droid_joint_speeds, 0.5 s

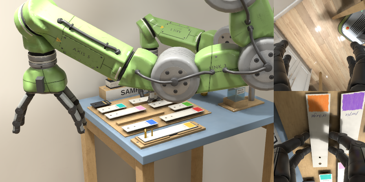R joints 1 -7 70 35 138 122 -14, 536 -204 860, 0 0 -100, -88 48 0, 39, tips 18 -27 147, 18 28 146, -18 28 146, -18 -27 147. L joints 26 -25 91 52 116 158 122, 442 350 987, 6 -6 -100, -83 -56 -2, 126, tips 18 74 147, 18 -74 147, -18 -74 147, -18 74 147. Torso joints 726. Base. Camera -223 914 1368, 56 -76 -34, -81 -58 -3

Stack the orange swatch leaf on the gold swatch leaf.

[-0.01, -0.05, 0.15, 0.00, -0.09, 0.15, -0.07, 0.73, 0.000, 0.003, -0.001, 0.000, -0.005, 0.000, 0.000, -0.004, 0.000, 0.000, 0.006, -0.001, 0.00, 0.00, 0.00, 0.00, 0.00, 0.00, 0.00, 0.00, 0.000, 0.000, 0.000, 0.000, 0.000, 0.000, 0.000, 0.000, 0.000, 0.000, 0.000, 0.000, 0.000, 0.000, 0.000, 0.000]
